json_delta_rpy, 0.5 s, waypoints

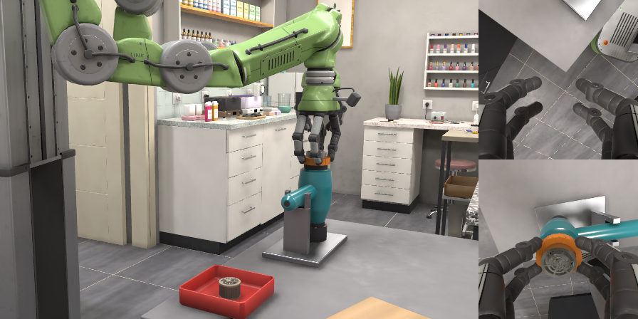R 514 73 197, 1 0 -100, -47 -89 0, 38, tips 19 -26 146, 18 28 146, -18 31 146, -18 -29 146. L 519 285 241, 0 0 -100, -96 -26 0, 41, tips 18 29 146, 18 -28 147, -18 -28 146, -18 28 146. Base. Camera 500 -1017 364, -14 98 -16, 99 14 1

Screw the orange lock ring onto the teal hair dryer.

{"right": {"position": {"x": -0.9, "y": -0.3, "z": -3.9}, "rotation": {"roll": 0.2, "pitch": 0.1, "yaw": -59.4}, "grip": 0.19, "thumb": {"thumb_x": -0.7, "thumb_y": 11.7, "thumb_z": -3.2}, "index": {"index_x": 2.0, "index_y": -16.0, "index_z": -4.0}, "middle": {"middle_x": 2.0, "middle_y": -19.1, "middle_z": -5.0}, "ring": {"ring_x": 2.0, "ring_y": 18.0, "ring_z": -5.0}}, "left": {"position": {"x": 0.4, "y": 0.3, "z": 0.0}, "thumb": {"thumb_x": 0.5, "thumb_y": 0.3, "thumb_z": 0.0}, "index": {"index_x": 0.0, "index_y": -0.2, "index_z": 0.0}, "middle": {"middle_x": 0.0, "middle_y": -0.9, "middle_z": -0.1}, "ring": {"ring_x": 0.0, "ring_y": 0.2, "ring_z": -0.1}}, "base": {"forward": 0.0, "left": 0.1, "turn_left": 0.0}}
